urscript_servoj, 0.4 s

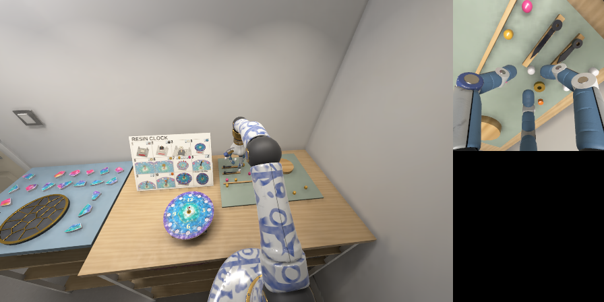R joints -3 47 -2 65 1 69 -5, 642 13 96, -1 -1 -100, 100 9 -1, 37, tips 0 -27 147, 23 13 147, -23 13 146. Torso joints 530. Base. Camera 25 143 705, 77 -8 -64, -10 -99 0
servoj([-0.0436, 0.8171, -0.0357, 1.1352, 0.0222, 1.1971, -0.0840])
rq_move(189)
set_thumb([0.000, -0.027, 0.147])
set_index([0.023, 0.013, 0.147])
set_middle([-0.023, 0.013, 0.146])
set_torso([0.530])
set_base([0.000, 0.000, 0.0000])

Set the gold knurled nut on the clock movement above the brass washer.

servoj([0.0220, 1.0962, -0.0592, 0.6808, 0.0490, 1.3637, -0.0257])
set_thumb([0.000, -0.027, 0.146])
set_index([0.023, 0.014, 0.146])
